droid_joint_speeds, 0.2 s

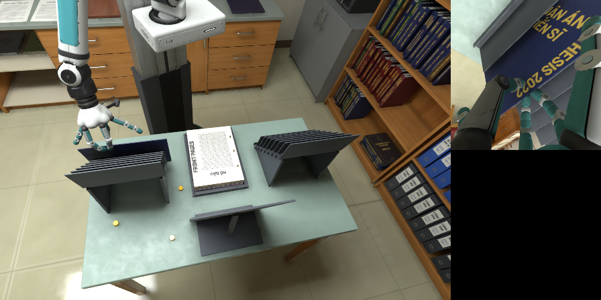R joints 62 36 118 64 23 -96, 375 -415 249, 42 -6 -91, 82 -41 40, 17, tips 0 -17 147, 112 -37 129, 10 13 146, -10 13 146, -113 -37 129. Torso joints 897. Base. Camera 990 -401 978, -43 37 -82, 56 83 8

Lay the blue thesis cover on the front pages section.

[0.01, 0.03, 0.00, 0.06, -0.01, -0.07, 0.89, 0.000, 0.000, 0.000, 0.000, 0.000, 0.000, 0.000, 0.000, 0.000, 0.000, 0.000, 0.000, 0.000, 0.000, 0.000, 0.000, 0.000, 0.000, 0.00]
